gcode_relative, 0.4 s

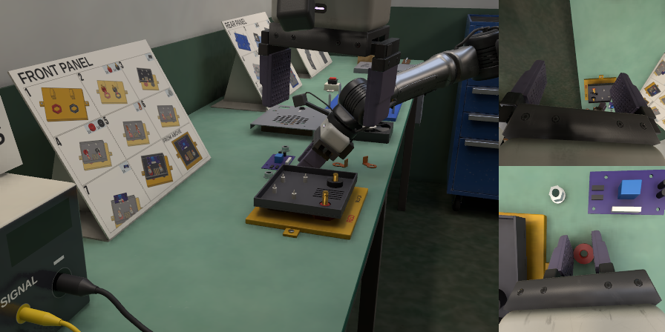R 532 -459 23, 60 -3 -80, -5 -100 0, 29. L 547 114 294, 1 -5 -100, 87 -49 4, 94. Camera 585 619 410, 6 -94 -34, -100 -7 0

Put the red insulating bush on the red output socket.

T1 G91 G1 X0.3 Y0.2 Z21.0 A0.0 B0.0 C0.0 S20.5
